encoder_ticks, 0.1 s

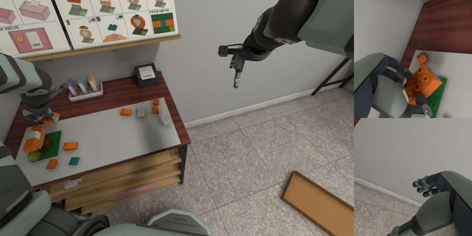R joints 154 14 41 96 46 -22 -11, 550 -116 1104, 0 0 -100, 100 0 0, 81, tips 13 -10 103, 18 89 104, 3 90 105, -11 90 102. L joints 150 26 -20 105 40 -9 37, 406 551 930, -1 0 -100, -7 -100 0, 17, tips 14 -19 91, 14 -58 92, 5 -38 52, -8 -36 47. Torso joints 673. Base. Camera 128 11 1398, 60 8 -79, 14 -99 0
3795,2207,2519,3136,2577,1800,1922,81,13,-10,103,18,89,104,3,90,105,-11,90,102,3749,2344,1825,3240,2506,1946,2464,17,14,-19,91,14,-58,92,5,-38,52,-8,-36,47,673,0,0,2048

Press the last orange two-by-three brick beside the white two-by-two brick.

3795,2207,2519,3136,2577,1800,1922,81,13,-10,103,18,89,104,3,90,105,-11,90,102,3686,2364,1815,3125,2562,1846,2538,1,15,-31,86,17,-44,86,5,-38,52,-8,-36,47,673,0,0,2048
